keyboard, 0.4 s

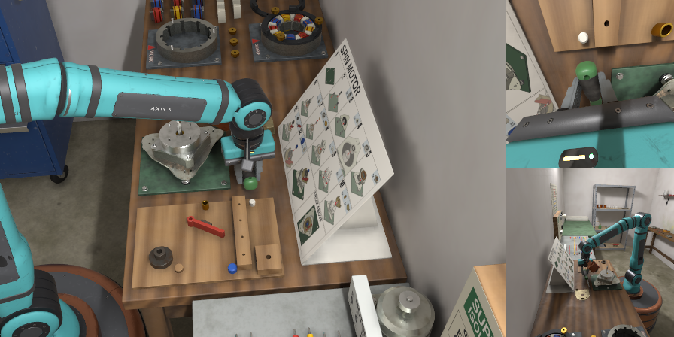R -24 969 896, -1 100 4, -98 0 -22, 31. Camera 1801, -1 73 69, 100 1 0

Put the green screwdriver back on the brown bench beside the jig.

> f5 s2 x4
